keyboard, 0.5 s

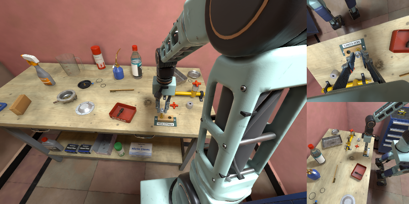R 45 491 413, 0 100 0, -100 0 8, 25. Camera 589, 0 73 68, 100 0 0

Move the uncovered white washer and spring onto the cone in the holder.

> f27 s1 x2
